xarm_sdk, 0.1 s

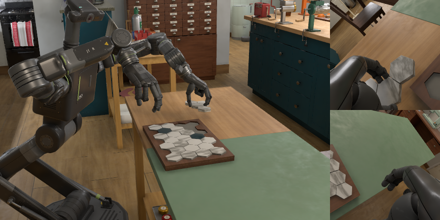R 499 -348 221, 0 1 -100, 85 -53 0, 65, tips 15 7 124, 24 87 125, 6 87 125, -10 40 66, -22 39 59. L 596 94 74, -4 -6 -100, -98 -19 5, 46, tips 15 -17 124, 24 -78 125, 6 -78 125, -10 -43 56, -22 -42 51. Base. Camera 835 -1503 640, -22 91 -34, 97 22 -3
right.set_servo_cartesian([498.8, -347.8, 220.9, -179.9, -0.3, 57.9])
right.set_gripper_position(574)
right.move_thumb(15.3, 7.0, 124.4)
right.move_index(23.6, 86.7, 125.3)
right.move_middle(6.3, 86.8, 125.3)
right.move_ring(-10.0, 40.2, 66.0)
right.move_little(-21.5, 38.9, 59.3)
left.set_servo_cartesian([596.0, 94.4, 74.5, 177.3, -2.9, -78.9])
left.set_gripper_position(410)
left.move_thumb(14.6, -16.8, 124.4)
left.move_index(23.9, -77.9, 125.4)
left.move_middle(5.9, -78.2, 125.0)
left.move_ring(-9.9, -43.3, 56.3)
left.move_little(-21.7, -41.7, 51.3)
base.move(0.0, 0.0, 0.0)

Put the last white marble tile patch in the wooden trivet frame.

right.set_servo_cartesian([499.2, -348.3, 221.1, -179.9, -0.3, 57.9])
right.set_gripper_position(573)
right.move_thumb(15.3, 6.8, 124.3)
right.move_index(23.5, 86.2, 125.4)
right.move_middle(6.3, 87.0, 125.7)
right.move_ring(-10.1, 40.2, 66.1)
right.move_little(-20.9, 39.0, 58.8)
left.set_servo_cartesian([592.4, 32.3, 76.2, 176.6, -2.9, -71.9])
left.set_gripper_position(278)
left.move_thumb(18.1, -49.6, 115.2)
left.move_index(22.5, -60.7, 122.2)
left.move_middle(5.4, -61.8, 120.1)
left.move_ring(-10.0, -43.5, 56.2)
left.move_little(-21.3, -41.5, 51.5)
base.move(0.1, 0.0, 0.0)
